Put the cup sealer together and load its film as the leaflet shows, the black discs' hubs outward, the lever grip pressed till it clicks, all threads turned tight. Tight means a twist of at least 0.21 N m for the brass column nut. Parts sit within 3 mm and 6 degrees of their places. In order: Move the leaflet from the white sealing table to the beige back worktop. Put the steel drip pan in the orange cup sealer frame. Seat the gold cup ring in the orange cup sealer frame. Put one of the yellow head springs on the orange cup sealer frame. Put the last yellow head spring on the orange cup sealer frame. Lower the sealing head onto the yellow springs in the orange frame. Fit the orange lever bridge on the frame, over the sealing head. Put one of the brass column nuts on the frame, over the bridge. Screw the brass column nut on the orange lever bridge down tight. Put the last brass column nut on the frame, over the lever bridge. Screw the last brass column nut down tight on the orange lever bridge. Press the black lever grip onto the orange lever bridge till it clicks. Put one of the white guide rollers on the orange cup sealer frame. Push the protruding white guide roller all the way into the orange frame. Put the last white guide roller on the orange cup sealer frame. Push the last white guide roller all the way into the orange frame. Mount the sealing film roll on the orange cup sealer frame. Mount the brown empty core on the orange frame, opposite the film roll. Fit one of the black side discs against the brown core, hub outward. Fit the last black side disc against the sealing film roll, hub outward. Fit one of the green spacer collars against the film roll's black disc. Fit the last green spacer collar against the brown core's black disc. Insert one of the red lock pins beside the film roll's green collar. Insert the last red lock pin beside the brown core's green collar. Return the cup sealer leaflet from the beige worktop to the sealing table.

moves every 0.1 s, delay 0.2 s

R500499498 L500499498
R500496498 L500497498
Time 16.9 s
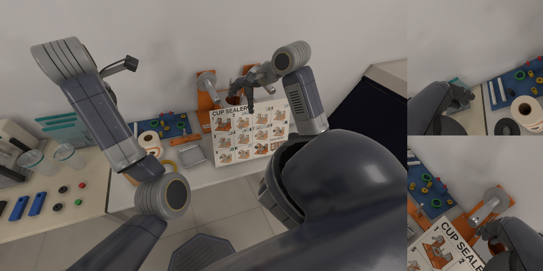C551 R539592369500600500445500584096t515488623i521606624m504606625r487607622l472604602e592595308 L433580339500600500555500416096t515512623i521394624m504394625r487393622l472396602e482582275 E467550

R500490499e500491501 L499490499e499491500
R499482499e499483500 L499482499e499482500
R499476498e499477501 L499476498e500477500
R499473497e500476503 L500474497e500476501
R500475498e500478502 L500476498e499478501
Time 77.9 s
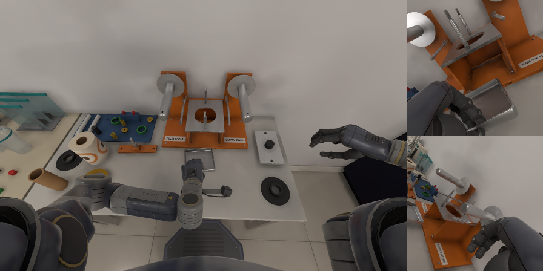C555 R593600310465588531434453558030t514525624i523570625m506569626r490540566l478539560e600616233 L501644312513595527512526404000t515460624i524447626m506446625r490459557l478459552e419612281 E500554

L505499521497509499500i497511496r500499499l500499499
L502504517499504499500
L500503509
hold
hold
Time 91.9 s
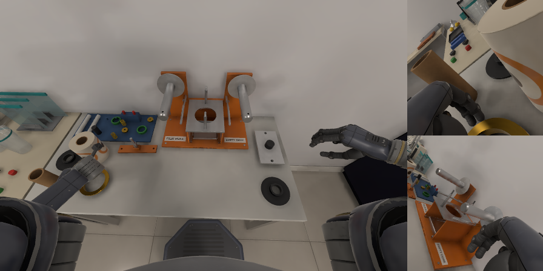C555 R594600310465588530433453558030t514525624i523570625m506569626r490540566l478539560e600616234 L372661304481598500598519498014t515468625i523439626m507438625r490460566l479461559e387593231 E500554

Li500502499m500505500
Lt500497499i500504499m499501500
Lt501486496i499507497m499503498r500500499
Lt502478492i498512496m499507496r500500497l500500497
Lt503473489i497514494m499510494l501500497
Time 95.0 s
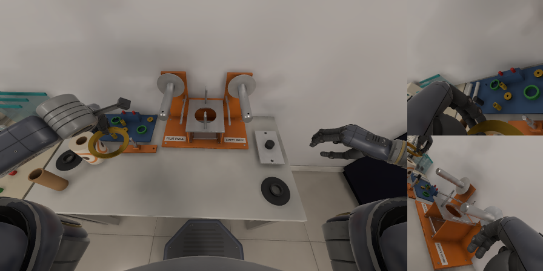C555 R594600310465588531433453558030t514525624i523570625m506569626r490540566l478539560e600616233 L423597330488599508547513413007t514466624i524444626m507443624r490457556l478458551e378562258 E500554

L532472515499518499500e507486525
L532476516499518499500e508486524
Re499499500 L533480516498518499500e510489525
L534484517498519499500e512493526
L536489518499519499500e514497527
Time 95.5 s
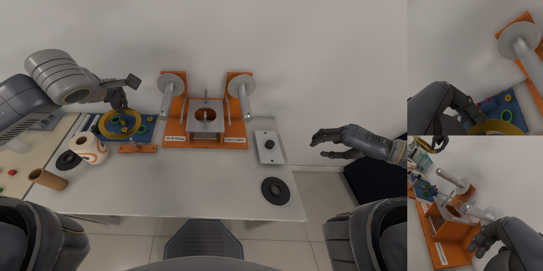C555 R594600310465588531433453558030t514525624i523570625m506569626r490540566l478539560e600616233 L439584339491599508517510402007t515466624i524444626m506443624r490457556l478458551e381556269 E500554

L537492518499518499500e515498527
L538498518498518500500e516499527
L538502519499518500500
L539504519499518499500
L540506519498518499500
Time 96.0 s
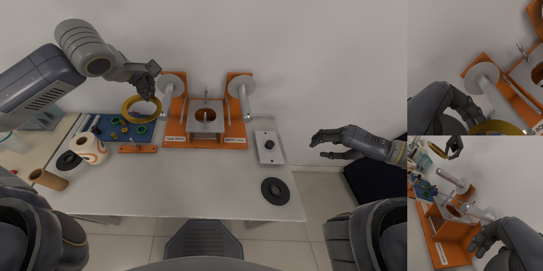C555 R594600310465588530433453558030t514525624i523570625m506569626r490540566l478539560e600616233 L462580351495600507478506403007t515466624i524444626m506443624r490457556l478458551e391553287 E500554

L540508519498518499500e524506526
L540508520499519499500e527505525
L540507520499519499500e529506524
L540507520499518499500e531507523
L540508520499518499500e534507522
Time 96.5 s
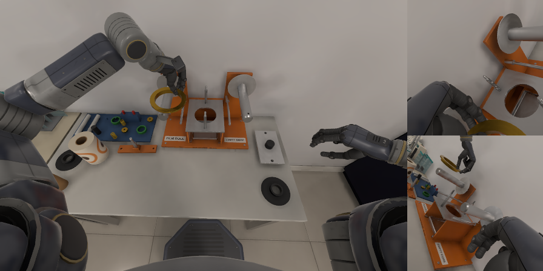C555 R594600310465588531433453558030t514525624i523570625m506569626r490540566l478539560e600616233 L485584362498600504446502416007t515466624i524444626m506443624r490457556l478458551e405557302 E500554

L540508520499518499500e537506521
L540507520499518499500e541505520
L540509519499518499500e544505518
L537514518499517499500
L531520515499515499500
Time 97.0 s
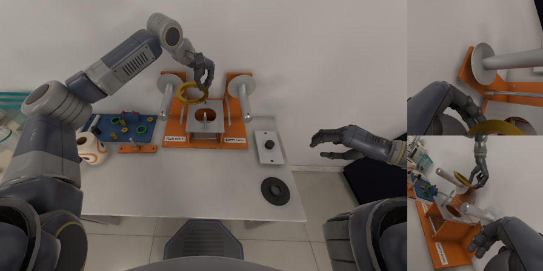C555 R594600310465588530433453558030t514525624i523570625m506569626r490540566l478539560e600616233 L507590374500600501420501440007t515466624i524444626m506443624r490457556l478458551e426560313 E500554

L517528509500509500500
L504535502
L498538499e498519497
L498537499
L498532499
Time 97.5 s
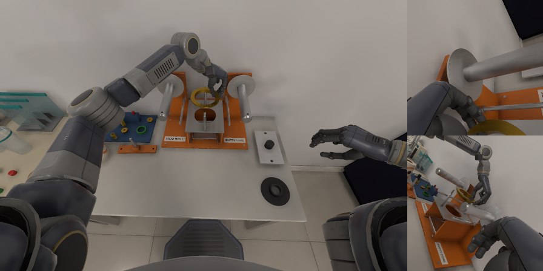C555 R593600310465588530433453558030t514525624i523570625m506569626r490540566l478539560e599616233 L516606379500600501412501452007t515466624i524444626m506443624r490457556l478458551e437568315 E500554

L499525498
L499513499
L499503499
hold
hold
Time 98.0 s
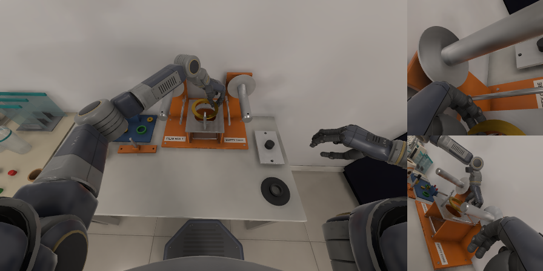C555 R594600310464588530434453558030t514525624i523570625m506569626r490540566l478539560e600616233 L516618379500600501412501452007t515466624i524444626m506443624r490457556l478458551e437574313 E500554

Lt504474490m499508497
hold
L498498499
hold
hold
hold
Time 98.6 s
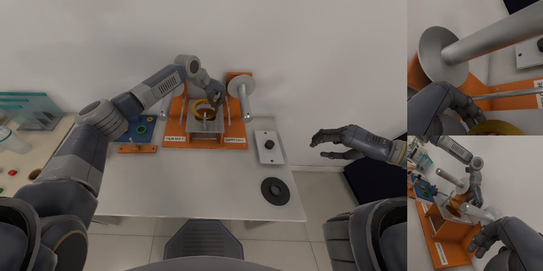C555 R594600310464588530434453558030t514525624i523570625m506569626r490540566l478539560e600616233 L516617379500600501412501452007t515466625i524444626m506443625r490457556l478458551e437574313 E500554

L500504498499500499500
L500510498
L500512498499500498500
L500511498499500498500
L499506498
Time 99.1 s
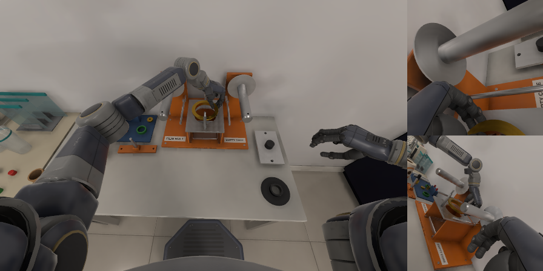C555 R594600310464588530434453558030t514525624i523570625m506569626r490540566l478539560e600616233 L517621378503600500412502452007t515466625i524444626m506443625r490457556l478458551e437576313 E500554

L499501499
L499499499
hold
hold
L499500499
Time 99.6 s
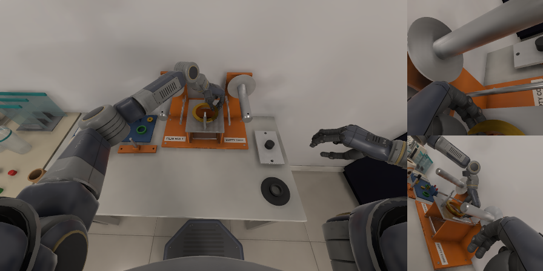C555 R594600310465588530434453558030t514525624i523570625m506569626r490540566l478539560e600616233 L517623378503600499412502452007t515466625i524444626m506443625r490457556l478458551e437577312 E500554

L499502499
L500503499
L500503499
L499503498501500499500
L498502498
L498501499501500498500
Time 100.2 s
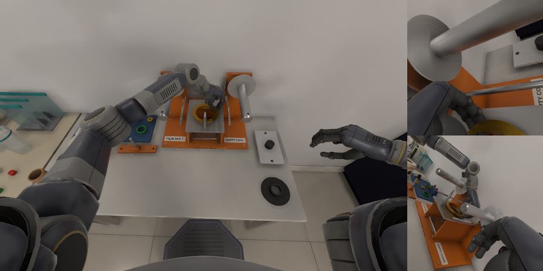C555 R594600310465588530434453558030t514525624i523570625m506569626r490540566l478539560e600616233 L517625378504600499412503452007t515466625i524444626m506443625r490457556l478458551e437579312 E500554

L498500499501500497500e495501498
L498499498501500498500
hold
hold
hold
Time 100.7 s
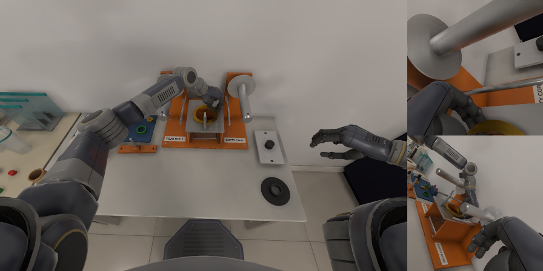C555 R594600310465588530433453558030t514525624i523570625m506569626r490540566l478539560e600616233 L517626378507600501412507452007t515466625i524444626m506443625r490457556l478458551e435580311 E500554

Lt502486495i498508497m500504498
L499499499t500501500i500501500m500501500
Lt500501500i500498500m500498500
Lt500502500i500497500m500497500
Lt500502500i500496500m500496500
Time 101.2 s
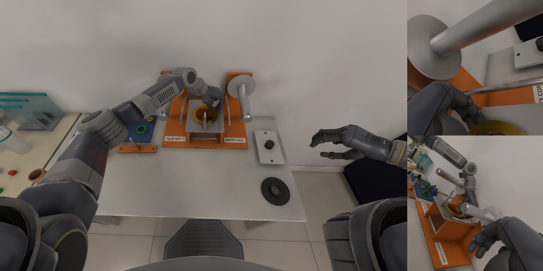C555 R594600310464588530434453558030t514525624i523570625m506569626r490540566l478539560e600616233 L517626378507600501412507452010t514468625i524444626m506443625r490457556l478458551e435580311 E500554

Lt501506499i500491499m500492500r500501502l500501501
Lt501511500i500485500m500486501r501504503l501502505
Li500488500m500489501r500501505l500501504
Lr500501503l501502504
Lr500499505l500501504
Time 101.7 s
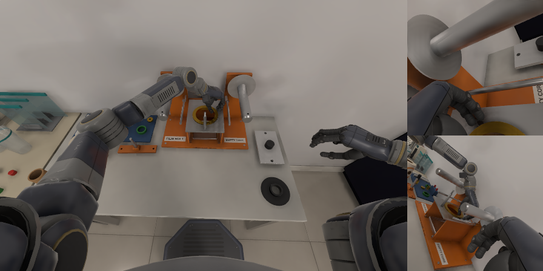C555 R594600310465588530434453558030t514525624i523570625m506569626r490540566l478539560e600616233 L517626378507600501412507452031t515477625i524430626m506430625r490460558l479460554e435580311 E500554

Ll501500504
Lr500499503
L499497499r500500502
L499493499l500500501
L499485499r500501501
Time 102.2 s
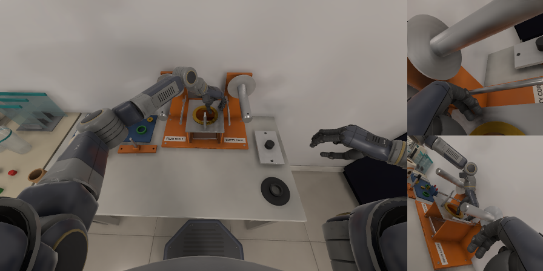C555 R594600310465588530434453558030t514525624i523570625m506569626r490540566l478539560e600616233 L517626378507600501412506452038t515480625i524427626m506427626r490459564l479461559e435579311 E500554

L499476499r500501501
L499467499
L499461499
L497456498e498477505
L493455497500499500500e495475504
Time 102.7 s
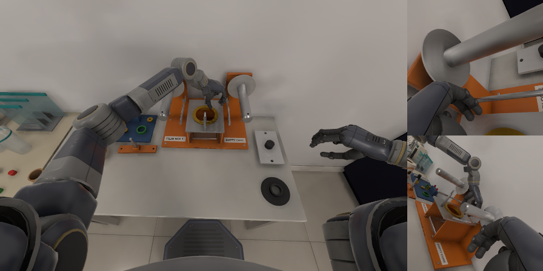C555 R594600310465588530433453558030t514525624i523570625m506569626r490540566l478539560e600616233 L517616378507600501412507452038t515480625i524427626m506427626r490460566l479461560e435575313 E500554

L479461497500496500500e484481499
L463472495500492501500e471489493
L451479494500490502500e464491489
L448480493500490502500e464493486
L449480493500490502500e465491484
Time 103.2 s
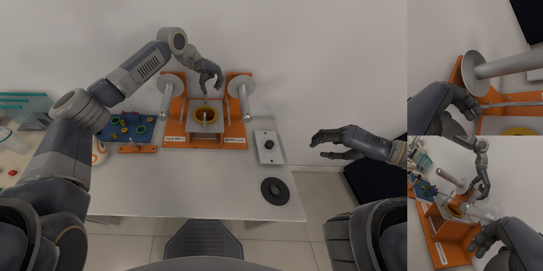C555 R593600310464588530434453558030t514525624i523570625m506569626r490540566l478539560e599616233 L505594377506600502417506445038t515480625i524427626m506427626r490460566l479461560e422564311 E500554

L449480493500490502500
L449480493500490502500
L449480494500490502500
L449483493500489502500e474491480
L448489493500489502500e474491478
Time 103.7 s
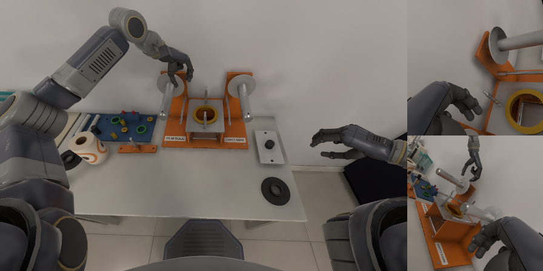C555 R594600310465588530433453558030t514525624i523570625m506569626r490540566l478539560e600616233 L477582373502600504429504430038t515480625i524427626m506427626r490460566l479461560e405560301 E500554

L447496493500489502500e475496476
L447505493500488502500
L449514494500488502500
L452523494500489502500
L456530494500489502500e484515474
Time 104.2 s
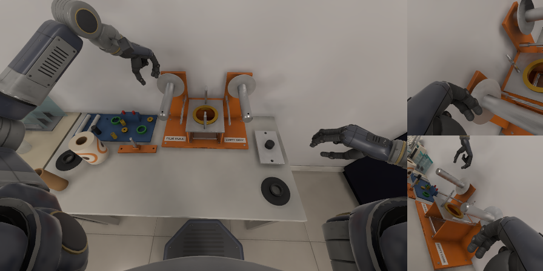C555 R594600310465588531433453558030t514525624i523570625m506569626r490540566l478539560e600616233 L451580370498600504444502417038t515480625i524427626m506427626r490460566l479461560e393559290 E500554

L459534494500489502500
L460535494500490502500
L461536495500490502500
L461536495500490503500e494517479
L460536495500490503500e495516479
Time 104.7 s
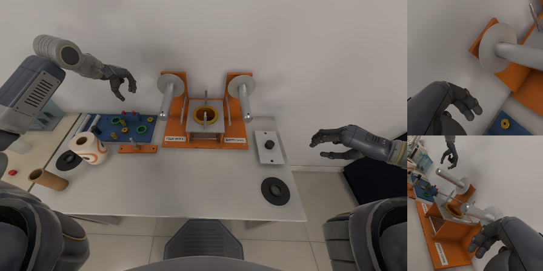C555 R594600310465588531433453558030t514525624i523570625m506569626r490540566l478539560e600616233 L424599367493600503465500406038t515480625i524427626m506427626r490460566l479461560e385571273 E500554

L460536495501490502500e497517480
L461536495501489502500e499518482
L461536494500489502500e500516485
L461536494500490502500e501515486
L464538495501491502500e504518489
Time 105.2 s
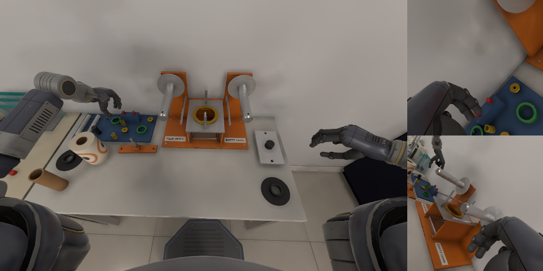C555 R594600310465588531433453558030t514525624i523570625m506569626r490540566l478539560e600616233 L404617365489599502482500402038t515480625i524427626m506427626r490460566l479461560e383579265 E500554

L472541496501493502500e506518493
L482539497500495501500e506516496
L493532498e506514499
L499521499e505510500
L500508499501500501500
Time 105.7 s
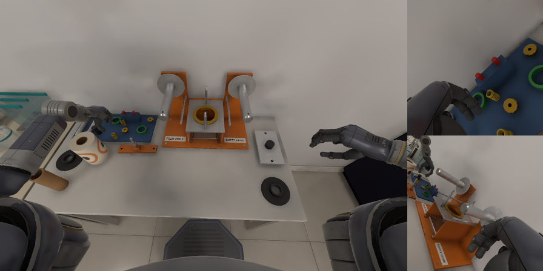C555 R594600310465588530433453558030t514525624i523570625m506569626r490540566l478539560e600616233 L387640363487599500498500400038t515480625i524427626m506427626r490460566l479461560e386589259 E500554

hold
hold
hold
L501499500
L501500500t500494500i500505500m500505500
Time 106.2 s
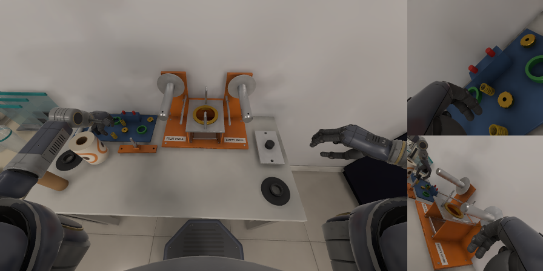C555 R594600310465588531433453558030t514525624i523570625m506569626r490540566l478539560e600616233 L386644363486599501498500400038t515480625i524427626m506427626r490460566l479461560e387590259 E500554

L501507499i500506500m500506500
L501515498t500494500i500506500m500506500
L501518498t500494500i500506500m501506500
L502518499t500494500i500506500m501506500
L502514499t500495500i500506500m500506500
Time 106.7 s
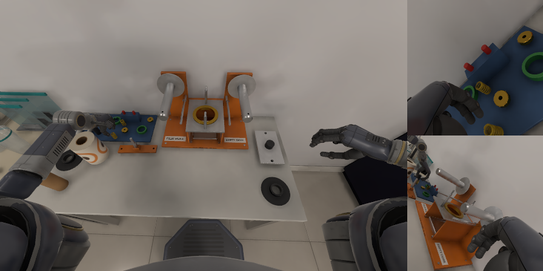C555 R594600310465588531433453558030t514525624i523570625m506569626r490540566l478539560e600616233 L387650363486599500498500400023t515473625i524434626m506434626r490460566l479461560e388593259 E500554

L501509498t500494500i500506500m500506500
L500504499500500500500t500494500i500506500
Lt500498499i499502499m500502499
Lt500493498i499503499m500504498r500500499l500500499
Lt501488496i499505498m499505497r500500497l500500497
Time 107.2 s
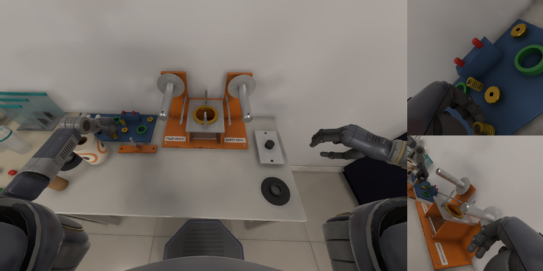C555 R594600310465588531433453558030t514525624i523570625m506569626r490540566l478539560e600616233 L387654363486599501498500400013t515469626i524441626m507440626r490460566l479461560e390595259 E500554

Lt501486496i499506498m499506497l501500497
Lr500500497
Lr500500497l501499498
Lt501489497i499505498m500505498l500500498
Lt501491497i499504498m500504498r500500497l500500498
Ll500500498
L500500499i499504499r500499497l500499498
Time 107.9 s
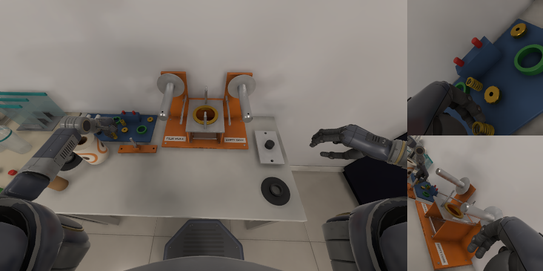C555 R594600310465588530433453558030t514525624i523570625m506569626r490540566l478539560e600616233 L387655363486599500498500400012t515468625i524441625m506441625r491460560l479460554e390595259 E500554

Lm500504499l500499498
L501500499
Lr499499499l500499499
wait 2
L500488499t501489497i499506498m500506498r500499499l500500499e496493501
L502474499t501488497e492487500
L509461500500501500500r500499499e491484501
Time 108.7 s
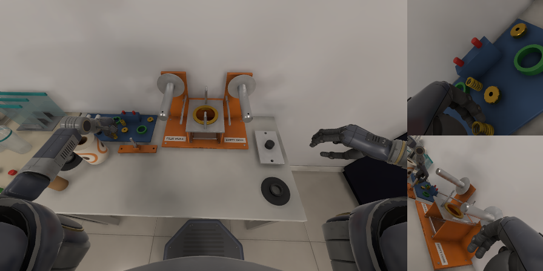C555 R594600310465588531433453558030t514525624i523570625m506569626r490540566l478539560e600616233 L388654363486599500498500400012t515467624i524441626m506440626r490458557l478458552e389594259 E500554

L519454500500503500500m500506497e492483503
L528453500500504500500e493482506
L533456500500504500500i498506498e495483510
L535458501500504500500e496483513
L535458501500504500500e497481516
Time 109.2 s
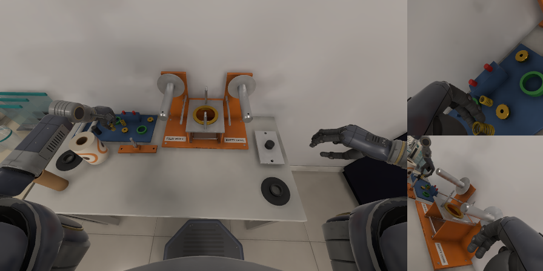C555 R594600310465588531433453558030t514525624i523570625m506569626r490540566l478539560e600616233 L397632363486599501493500400012t515467625i524441625m506440626r490457556l478459551e385585261 E500554

L535457500500504499500e498478518
L535457500499504499500
L535458500499505500500
L535458500500505500500
L535457500500504500500
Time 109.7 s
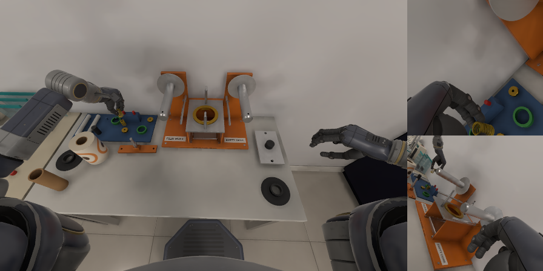C555 R594600310465588531433453558030t514525624i523570625m506569626r490540566l478539560e600616233 L416609364486599502486500401012t515467625i523441625m506441625r490457556l478459551e384574270 E500554

L536458501500504500500e508474525
L537460502500505500500e510473525
L538462503500505500500e515474528
L542468506500505499500e518476529
L546475510500505499500
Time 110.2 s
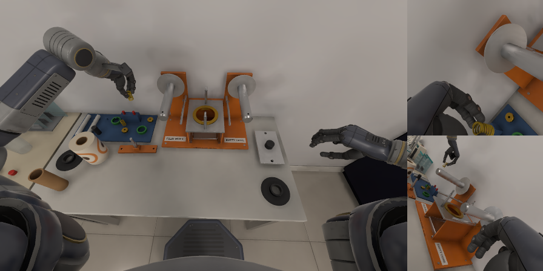C555 R594600310465588531433453558030t514525624i523570625m506569626r490540566l478539560e600616233 L436586365486599503477500403012t515467625i523441625m506441625r490457556l478459551e389560284 E500554

L549485513500505500500
L550493516500505500500
L549502519500504500500e535494530
L548508520501504500500e534496526
L548510520501505500500e538500525
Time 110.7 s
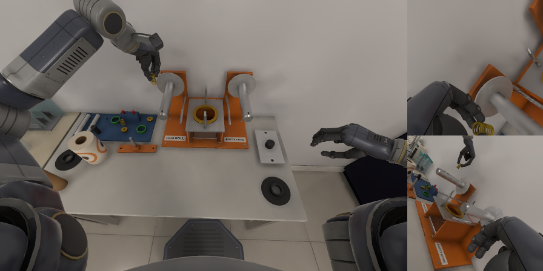C555 R594599310465588530433453558030t514525624i523570625m506569626r490540566l478539560e601615233 L460576371487599504469499405012t515467625i523441625m506441625r490457556l478459551e401552298 E500554

L548512520501504500500e539502522
L548512521501504499500e542504520
L547511521501504499500e543502517
L546513520501504500500e545503514
L543514519501504500500e545503511
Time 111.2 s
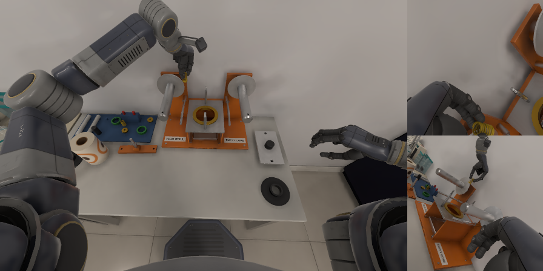C555 R594600310465588530433453558030t514525624i523570625m506569626r490540566l478539560e600616233 L490583385487599505460499408012t515467625i523441625m506441625r490457556l478459551e427552313 E500554

L528519512501503500500
L511520505
L501514501
hold
hold
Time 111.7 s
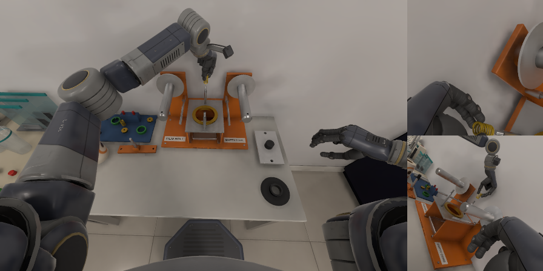C555 R593600310464588530434453558030t514525624i523570625m506569626r490540566l478539560e599616233 L506593392487599506456499410012t515467625i523441625m506441625r490457556l478459551e440556316 E500554

hold
L499504499500501499500
L498508499500501498500
L497511499
L498513499
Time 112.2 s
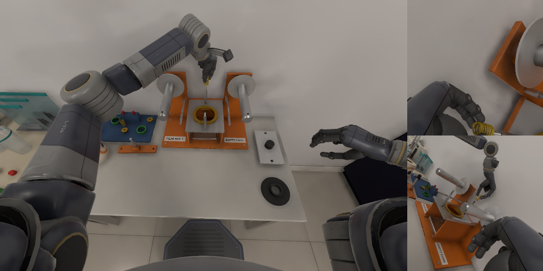C555 R594600310464588531434453558030t514525624i523570625m506569626r490540566l478539560e599616233 L506595392488599506455500411012t515467625i523441625m506441625r490457556l478459551e439558316 E500554

L499519499
L499526499
L498528499e499512499
L498529499e498511498
L499529499
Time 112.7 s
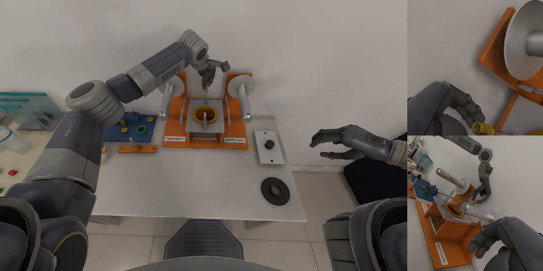C555 R594600310465588531433453558030t514525624i523570625m506569626r490540566l478539560e600616233 L506604392489599506455500411012t515467625i523441625m506441625r490457556l478459551e439563316 E500554

L499527499
L499520498t500488496i500506498m500505498
L499513498
L499506499
hold
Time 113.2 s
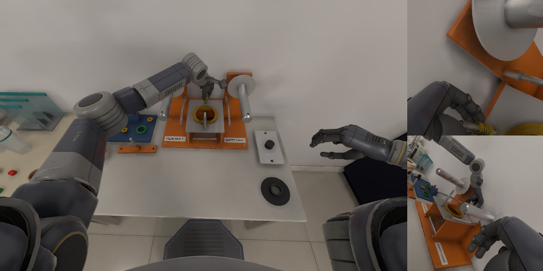C555 R594600310465588530434453558030t514525624i523570625m506569626r490540566l478539560e600616233 L505620392489599506455500411012t515467624i524441625m506440626r490457556l478459551e439570315 E500554

hold
hold
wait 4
L499498499t501494498i499503499m500503499
Lt500501500i500501500m500501500
L499498499t500501500i500498500m500498500
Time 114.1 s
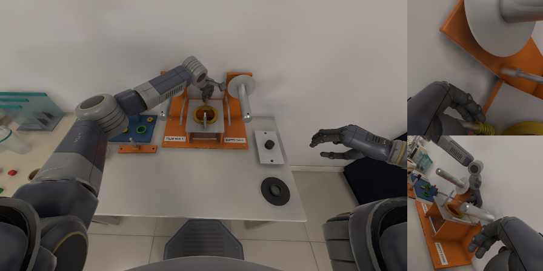C555 R594600310465588530434453558030t514525624i523570625m506569626r490540566l478539560e600616233 L505620392489599506455500411012t514468624i525441625m507440626r490457556l478459551e439570315 E500554

L499497498t500502500i500497500m500497500
L499494498t500503500i500496500m500496500
L498491499t500507500i500492500m500492500r500501502l500501501
L499483499t501509500i500489500m500490500r500503503l501503503
L499473499i499491500r500502506l501502505
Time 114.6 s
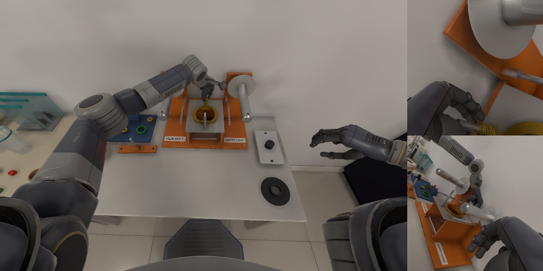C555 R594600310465588530434453558030t514525624i523570625m506569626r490540566l478539560e600616233 L505618392489599506455501411022t514473624i525436625m507434626r490458556l478459551e438569315 E500554

L499464499r500501504e501480503
L498459497500499500500m500499499r500500503l500500502
L492459490500495499500r500500502l500500502
L484463481501491498500r500500502
L475470471501487498500r500500502l501500502e471485494
